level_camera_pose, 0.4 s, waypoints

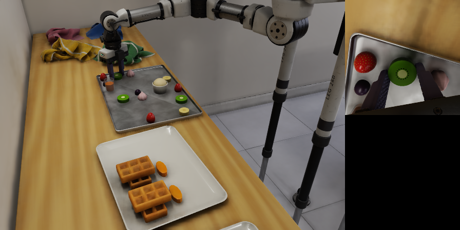R -242 563 1171, 0 100 1, 64 -1 77, 43. Base. Camera 583, -1 55 84, 100 2 0
R440641543500600501564499577043 B500500500

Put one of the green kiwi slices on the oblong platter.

R443628537500600501561499579043
